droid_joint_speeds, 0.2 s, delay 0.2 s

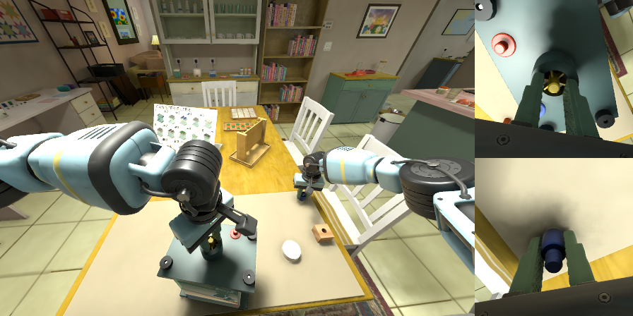R joints 105 32 -121 56 -73 59 35, 603 -345 27, 0 0 -100, 26 97 0, 22. L joints 118 21 -90 122 -83 89 -35, 339 37 256, 0 0 -100, -70 71 0, 22. Torso joints 452. Base. Camera 172 -8 618, 78 -7 -62, -9 -100 0

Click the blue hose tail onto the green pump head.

[0.48, 0.15, -0.12, 0.68, -0.07, 0.15, 0.32, 1.00, 0.07, 0.34, -0.01, -0.17, 0.07, 0.05, -0.25, 0.80, -0.002, 0.000, 0.000, 0.00]
